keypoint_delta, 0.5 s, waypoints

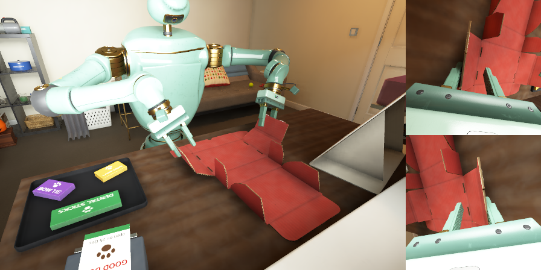R -54 325 561, 49 87 -8, -78 40 -48, 45. L 241 323 730, -19 86 -47, -82 -41 -40, 46. Base. Camera 404, 0 45 89, 100 0 0

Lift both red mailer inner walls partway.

R490505492464530475443504474 L511507504542530518553504536 B500500500
